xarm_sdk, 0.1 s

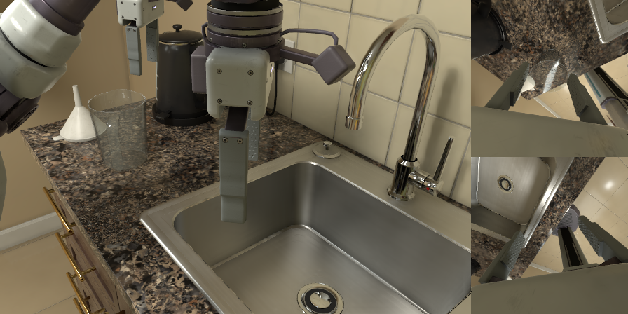R 438 85 1165, 0 0 -100, 0 -100 0, 104. L 183 510 1135, -7 3 -100, -9 -100 -2, 72. Camera 483 -274 1397, -13 86 -50, 99 15 0
right.set_servo_cartesian([437.9, 84.8, 1164.6, -180.0, 0.0, 0.0])
right.set_gripper_position(850)
left.set_servo_cartesian([183.1, 510.3, 1135.3, -178.7, 4.1, -4.8])
left.set_gripper_position(587)

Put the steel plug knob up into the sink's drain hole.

right.set_servo_cartesian([438.4, 85.9, 1164.3, -180.0, 0.0, 0.0])
left.set_servo_cartesian([221.4, 539.1, 1114.0, -177.4, 6.6, -8.7])
left.set_gripper_position(309)
